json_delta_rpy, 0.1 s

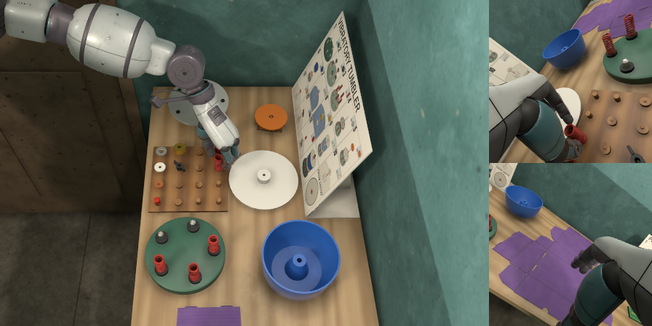R 563 -149 207, 0 -1 -100, 100 0 0, 119, tips 21 -14 152, 30 130 154, 6 130 154. L 786 447 61, 1 0 -100, -68 74 -1, 18, tips 21 -31 153, 23 -84 155, 9 -54 92. Base. Camera 756 -258 1098, 7 55 -83, 100 -8 3

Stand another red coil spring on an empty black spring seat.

{"left": {"grip": 0.12, "thumb": {"thumb_x": -0.1, "thumb_y": -3.0, "thumb_z": 0.0}, "index": {"index_x": 0.1, "index_y": 2.5, "index_z": 0.0}}}
